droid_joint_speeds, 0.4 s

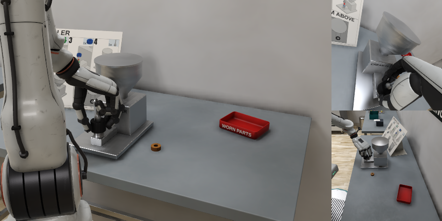R joints -53 -1 128 -63 59 85, 423 289 84, 0 0 -100, 95 -30 0, 39, tips 21 36 177, 34 96 178, 9 96 178, -14 57 94, -30 55 85. Torso joints 465. Base. Camera -225 -498 566, 71 58 -40, 64 -77 1

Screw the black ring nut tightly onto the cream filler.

[-0.02, 0.62, -0.76, 0.10, 1.39, 0.69, 0.85, 0.003, 0.023, -0.006, -0.002, -0.010, -0.002, 0.000, -0.012, -0.004, 0.000, 0.000, -0.014, 0.003, 0.004, -0.013, 0.000, 0.000, 0.000, 0.000]
